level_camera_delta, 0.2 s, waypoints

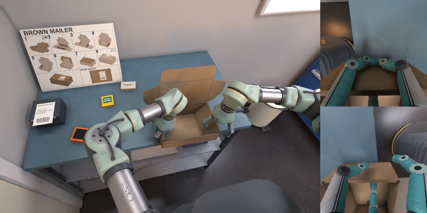R 284 691 407, 0 100 6, -40 5 -92, 65, tips 0 -21 146, 49 28 146, -38 22 146. L 27 733 384, -19 98 -2, -65 -11 75, 6, tips 0 13 144, 7 3 141, -9 -7 139. Base. Camera 1544, 4 81 59, 100 -4 0

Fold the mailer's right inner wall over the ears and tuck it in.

R495513516494491499489t500500498i491495500m511494499 L498510498498500503497t500483490i480504487m518511491 B500500500
